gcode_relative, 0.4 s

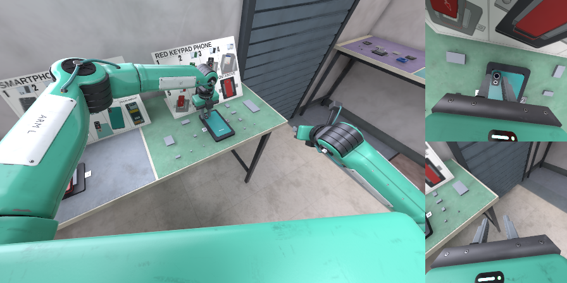R 510 -387 938, 75 -14 -65, -18 -98 1, 34. L 695 -15 875, 7 3 -100, 41 -91 -1, 25. Base. Camera 130 -8 1388, 61 -4 -79, -7 -100 0

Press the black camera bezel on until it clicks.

T2 G91 G1 X0.0 Y0.5 Z4.3
